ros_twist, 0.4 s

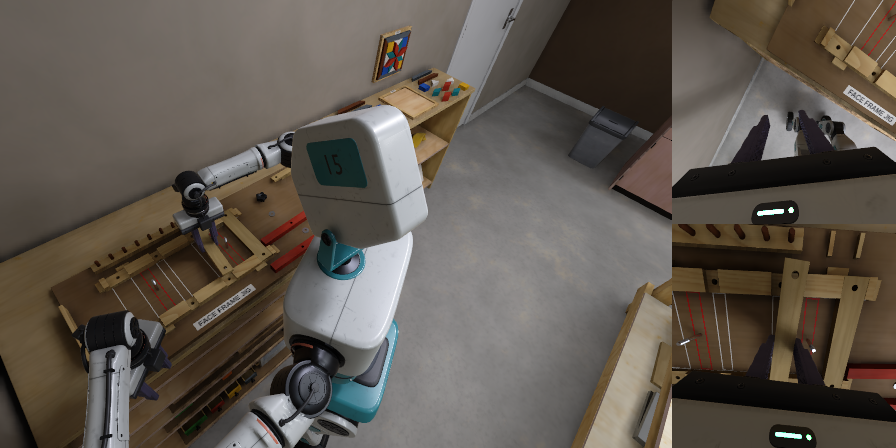R 519 -98 77, 0 0 -100, -50 -87 0, 34. L 360 301 158, 0 0 -100, 25 -97 0, 55. Base. Camera -2 402 984, 15 -63 -76, -93 -35 11

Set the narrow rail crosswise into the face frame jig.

right_twist: {linear: {x: -0.012, y: 0.026, z: -0.038}, angular: {x: 0.00, y: 0.01, z: 0.21}}
right_gripper: {position: 0.000}
left_twist: {linear: {x: 0.000, y: 0.000, z: 0.000}, angular: {x: 0.00, y: 0.00, z: 0.00}}
left_gripper: {position: 0.055}
cmd_vel: {linear: {x: 0.000, y: 0.000}, angular: {z: 0.000}}
